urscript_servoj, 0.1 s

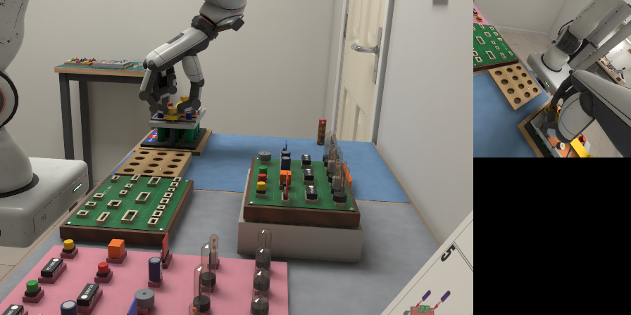R joints -33 13 102 -39 125 144, 374 203 86, 1 -1 -100, -91 -41 0, 8, tips 24 45 154, 25 84 156, 9 64 89, -14 61 79, -31 59 73. Torso joints 366. Base. Camera 609 -862 338, -8 95 -31, 100 9 4
servoj([-0.5796, 0.2343, 1.7852, -0.6833, 2.1899, 2.5204])
rq_move(240)
set_thumb([0.024, 0.045, 0.154])
set_index([0.025, 0.084, 0.156])
set_middle([0.009, 0.064, 0.089])
set_ring([-0.014, 0.061, 0.079])
set_little([-0.031, 0.059, 0.073])
set_torso([0.366])
set_base([0.000, 0.000, 0.0000])

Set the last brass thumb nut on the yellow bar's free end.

servoj([-0.4759, 0.2184, 1.8062, -0.4688, 2.1105, 2.8081])
rq_move(255)
set_thumb([0.025, 0.049, 0.152])
set_index([0.026, 0.081, 0.154])
set_ring([-0.014, 0.062, 0.079])
set_little([-0.030, 0.058, 0.073])
set_base([0.000, 0.000, -0.0002])
